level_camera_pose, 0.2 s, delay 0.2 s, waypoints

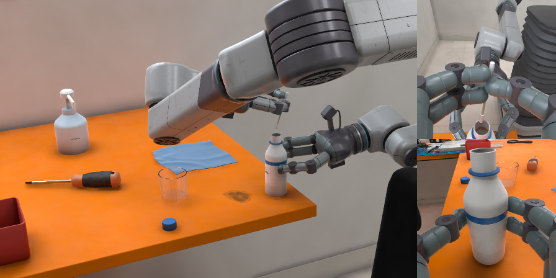R 119 515 1151, -95 16 -28, -29 0 96, 34, tips 0 -26 145, 12 26 146, -12 26 146. L 130 393 1153, 91 26 31, 32 -1 -95, 0, tips 0 8 128, 12 -5 130, -12 -5 130. Camera 578, -1 37 93, 100 4 0
R530629538405516472471500596034t500500500i500500500m500500500 L532598538591526531532499405000t500500500i500500500m500500500

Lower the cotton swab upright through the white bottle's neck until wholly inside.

R530630538406518471471500596020t500524491i500477491m500478492 L533598539592524531532500405000i500501499m500501499
